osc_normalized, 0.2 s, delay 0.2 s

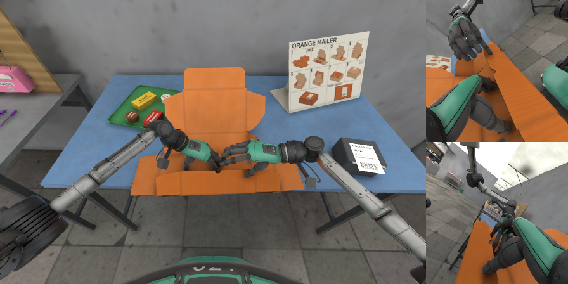R 388 -74 89, -1 62 -78, 8 78 62, 90, tips 15 -4 125, 21 101 125, 4 101 125, -13 101 122, -27 99 105. L 432 41 16, 0 -2 -100, 0 100 -2, 91, tips 16 7 124, 21 -99 126, 3 -99 124, -12 -101 122, -28 -100 105. Base. Head 0 48. Camera 97 0 577, 63 0 -77, 0 -100 0

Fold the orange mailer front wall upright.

[-0.163, -0.026, 0.094, 0.153, -0.066, -0.157, -1.00, -0.002, -0.006, -0.003, 0.000, 0.000, 0.000, 0.000, 0.000, 0.000, 0.000, 0.000, 0.000, 0.000, 0.000, 0.000, 0.000, 0.000, 0.000, 0.000, 0.000, 0.000, -0.88, 0.000, 0.000, 0.000, 0.000, 0.000, 0.000, 0.000, 0.000, 0.000, 0.000, 0.000, 0.000, 0.000, 0.000, 0.000, 0.002, 0.000, 0.000, 0.000, 0.000]
